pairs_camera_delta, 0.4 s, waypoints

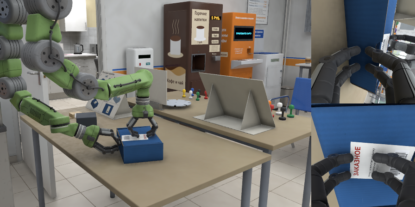R -60 146 1342, -3 98 21, -97 2 -23, 30, tips 18 -23 131, 18 23 131, -18 23 130, -18 -30 133. L -171 180 1322, 88 37 30, 41 -90 -10, 7, tips 19 10 146, 18 -12 147, -18 -13 147, -18 12 146. Base. Camera 510, 0 -98 -22

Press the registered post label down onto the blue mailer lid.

R: position x=-14 y=+7 z=-2 rotation rx=-0.8 ry=-0.4 rz=+0.8 thumb thumb_x=+0 thumb_y=+0 thumb_z=-1 index index_x=+0 index_y=+0 index_z=+0 middle middle_x=+0 middle_y=+1 middle_z=+0 ring ring_x=+0 ring_y=+30 ring_z=-14 | L: position x=+3 y=+0 z=+1 rotation rx=+0.0 ry=-0.1 rz=+0.2 grip=+10 thumb thumb_x=+0 thumb_y=+10 thumb_z=+4 index index_x=+0 index_y=+0 index_z=+0 middle middle_x=+0 middle_y=+0 middle_z=+1 ring ring_x=+0 ring_y=+4 ring_z=+2 | base forward=+0 left=+0 turn_left=+0.0
